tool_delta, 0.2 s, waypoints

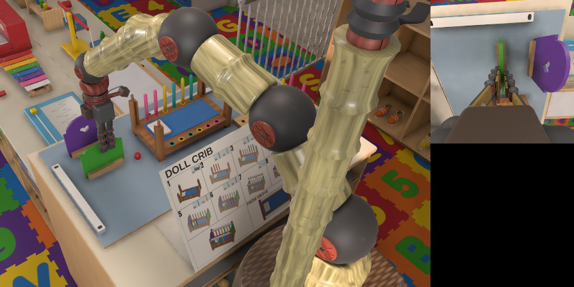R -283 927 925, 0 100 0, -62 0 78, 6. Base. Camera 1037, 4 70 71, 100 -5 0

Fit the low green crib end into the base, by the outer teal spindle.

R500500499500500500494
